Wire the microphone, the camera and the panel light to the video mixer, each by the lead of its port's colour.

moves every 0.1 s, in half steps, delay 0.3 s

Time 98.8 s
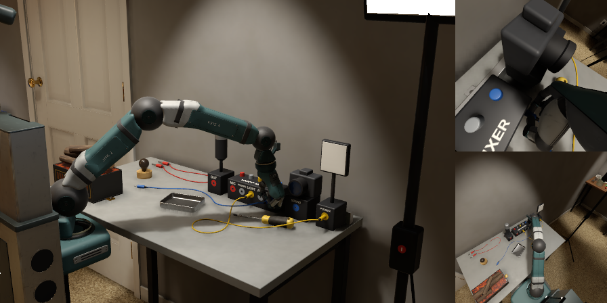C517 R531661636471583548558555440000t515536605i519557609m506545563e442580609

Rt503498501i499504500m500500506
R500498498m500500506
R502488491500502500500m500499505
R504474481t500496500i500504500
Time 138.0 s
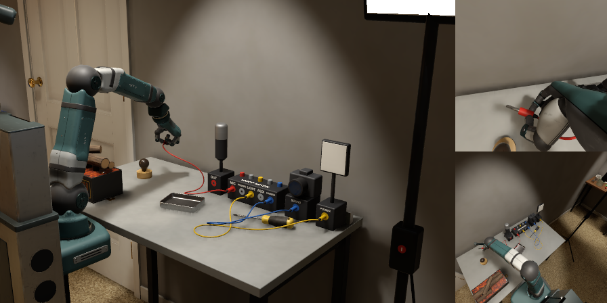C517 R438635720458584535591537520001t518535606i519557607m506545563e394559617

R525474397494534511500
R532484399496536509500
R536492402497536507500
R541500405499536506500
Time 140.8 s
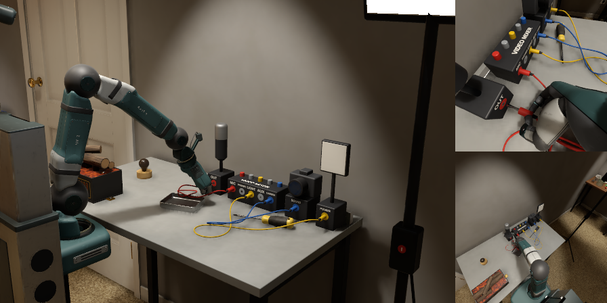C517 R477660668497572570563555446002t519534606i518557608m506546562e397557606

R503502505
R503500503
hold
hold
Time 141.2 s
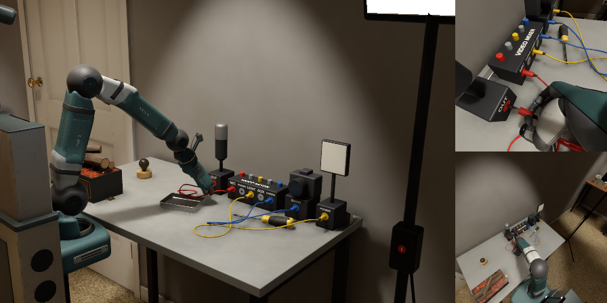C517 R479661670498571571564555447002t519534606i518557608m506546562e399558607

R503500503t500510495i502491494
R503500505t501513494i503488493
R504500507500498500500
R504500507t501513493
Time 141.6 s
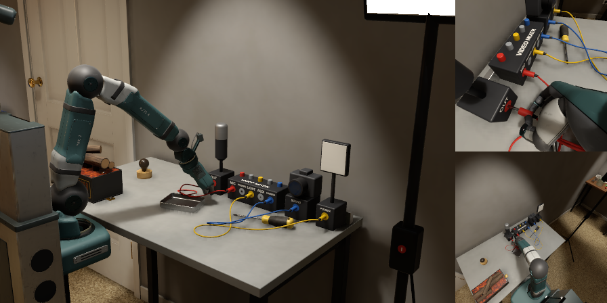C517 R479661670498571571564555447002t519534606i518557608m506546562e399558607

R506500507i503488492
R508500509t501515492i503486491
R508500510
R509500512t502517491i504484490
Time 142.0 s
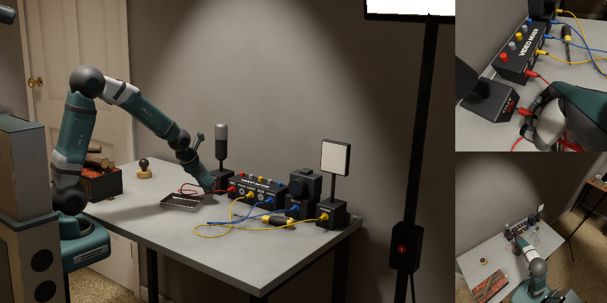C517 R480661672497571571565555447002t519534606i518557608m506546563e400558608

R509500512500498500500t502520489i504482487
R509500512t503522487i505480485
R511500514t504524484i506478482
R512498516t504526482i506476480
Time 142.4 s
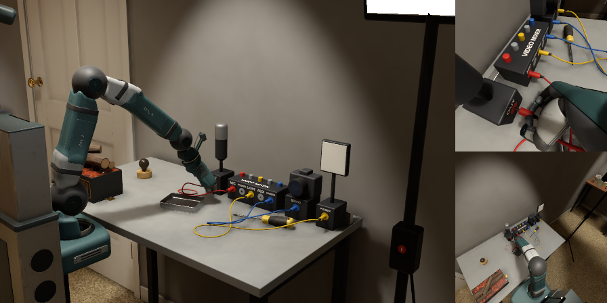C517 R481661673497571571565555447002t518534606i518557608m506546563e401559609

R514498517
R516498519
R514500516500498498500t504526482
R512500516
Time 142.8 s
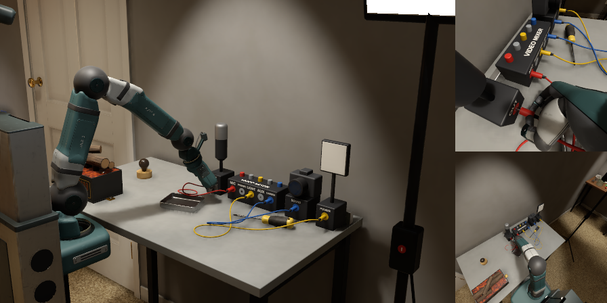C517 R482661674497571571565555448001t517535606i518557608m506546563e403559610

R512500516
R512502518
R512502518
R512502516500498498500
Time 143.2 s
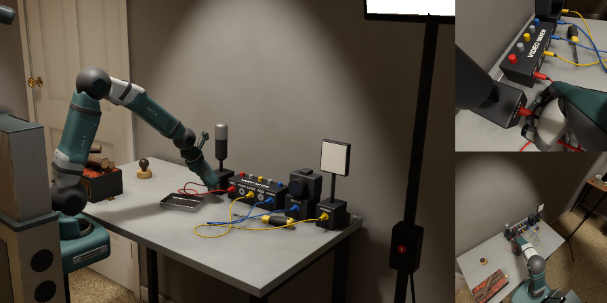C517 R483661676496571570565555448001t517535606i518557608m506546563e404559611

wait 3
R506500507
R500500500500500500500t504520488i505480487
R498500500t501507496i501492496
Rt500499500i500501500
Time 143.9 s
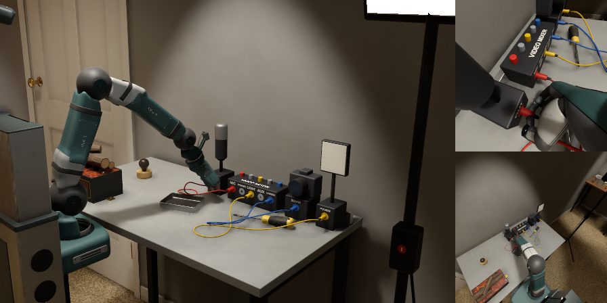C517 R484661676496571570565555448001t516535605i518557608m506546563e404560612

Rt499497500i499503500
R500502502t499495500i499505500
Rt500492499i499509499m500499505
Rt500492500i499507499m500499506
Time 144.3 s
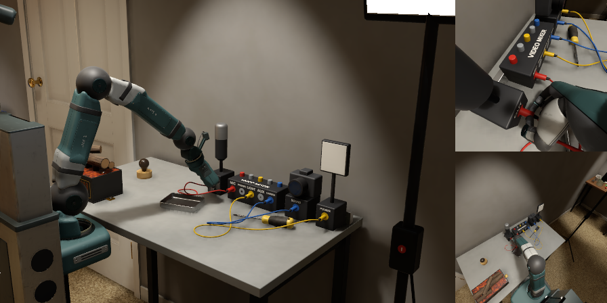C517 R483661676496571571565555448002t517534606i518558608m506546563e404559611

Rt501498501i500503500m500500506
R500498500m500500506
R503488493500502500500t501503500m500499505
R504474483m500499504
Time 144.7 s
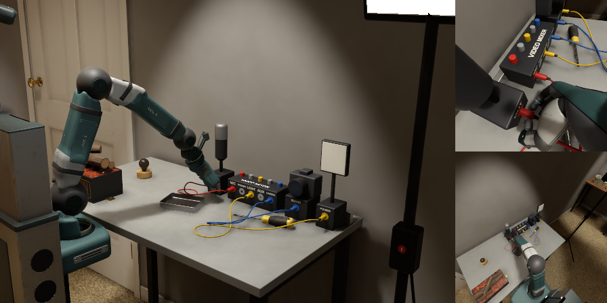C517 R484661676496571570565555448014t516526606i517566607m506545567e404559611

R498460470496500501500t500504498i500496498m500499501
R495452456494498501500t500502500i500498500m500500501
R508456443490496500500t501504499i501495498m500500499
R527470435488496503500t500499501i500500501m500500501
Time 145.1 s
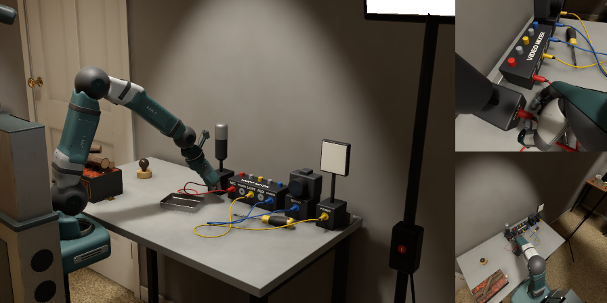C517 R484659674497571570565555447012t517528606i518566608m506544573e402559610

R554492437488498503500t500504499i500496499m500500499
R575508441488498503500t500499501i500502501m500500501
R584514443489496504500i500502501
R586514443489496504500
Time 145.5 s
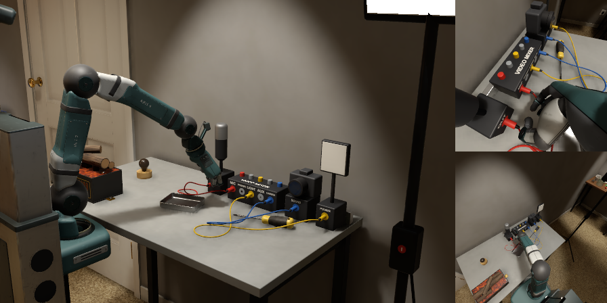C517 R486650663495575566566552445007t518531606i518562607m506543573e397557605

R584514443491496504500
R579518448491494504500
R551530471494494501500
R522540495496494501500
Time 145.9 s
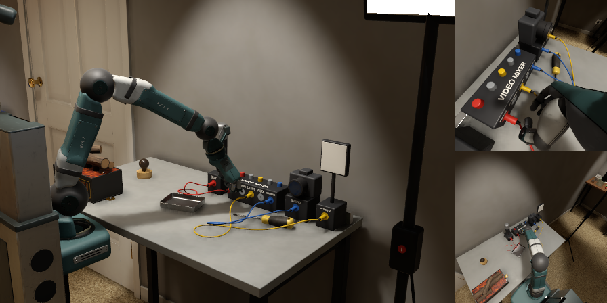C517 R502652651491581558566549442008t518530606i518564608m506543574e410560607

R502532510
R498522509500498500500
R497510505
hold
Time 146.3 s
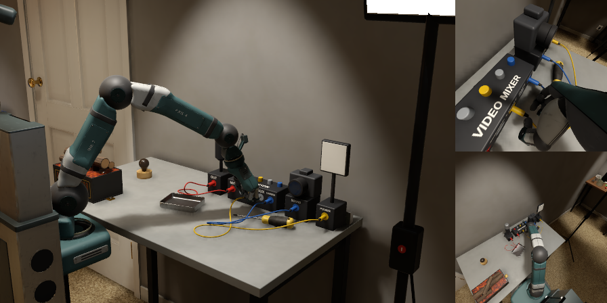C517 R514658645487583554567548443009t518530607i518564608m506543574e421565608

hold
hold
hold
Rt500505500i500495500
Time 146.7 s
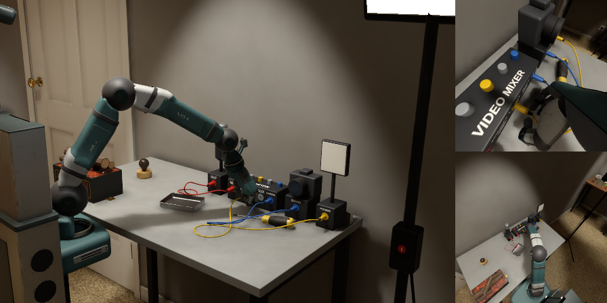C517 R513661646486583554568548444009t518530607i518564608m506543574e422566609

hold
Ri501494500
Ri501494500
Rt500501500i501494500
Rt500497500i500499500
Rt500500499i500498498m500500499
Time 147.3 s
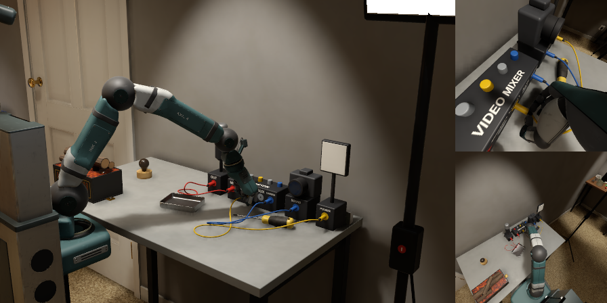C517 R513661646486583554568548444002t518534607i518559608m506543574e422566609

Rt500507496i501492495m500500497
Rt501512494i502488493
Rt501512494i502489493m500500497
R502500502i502489494m500500497
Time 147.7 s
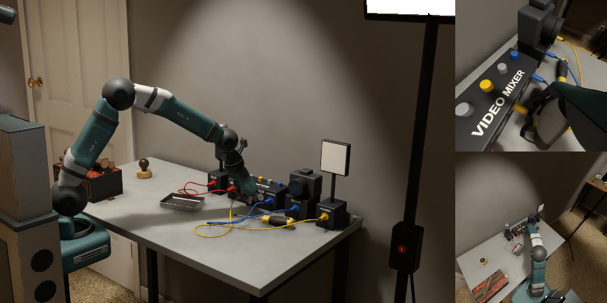C517 R513661646486583554568548444001t518534606i519556608m506543574e422566609

R505500505m500500497
R506500509500498498500m500500497
R506500511t502511494m500500497
R509500514500498500500i502488494m500500497
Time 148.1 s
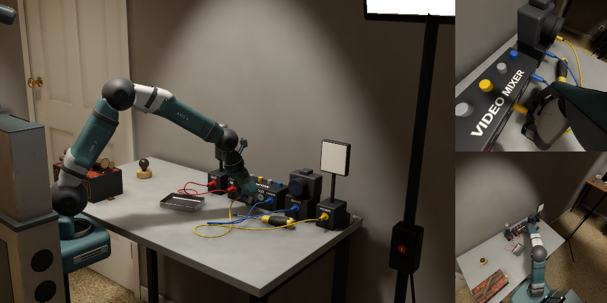C517 R513661646486583554567548444000t518537605i520553607m506544570e422566609

R512500516m500500497
R512500518
R512500520m500501498
hold
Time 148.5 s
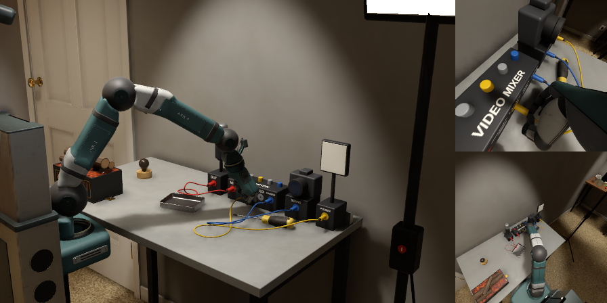C517 R513662646486583554567548444000t517537605i519553607m506544566e423566609

R512500520m500501499
hold
hold
R506500509500498498500
R500500500i502488494
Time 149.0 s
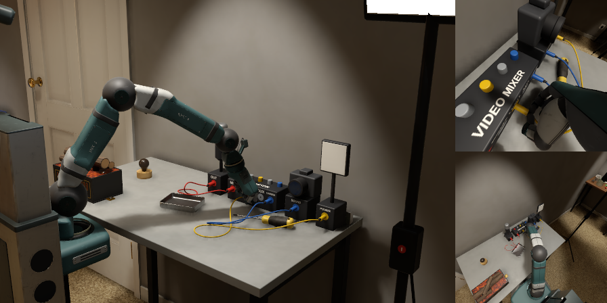C517 R513662646486583554567548443000t517538605i520553607m506545563e423567609

R500500498498498500500t501506497i501494496m500499502
R502500498t500498500i499504500m500500506
R502500500t500492503i498511501m500499509
R504500499500500500500t500491502i498511501m500501507
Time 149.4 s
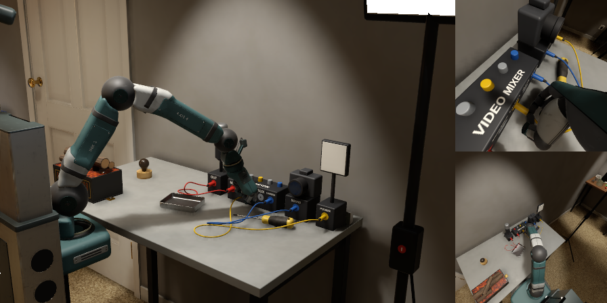C517 R513661646487583554568548444000t518538605i519553607m506545563e422566609

Rt500492501i499508501m500500502
R502500498t500497500m500500502
R500500498i500501500m500499503
R500498498
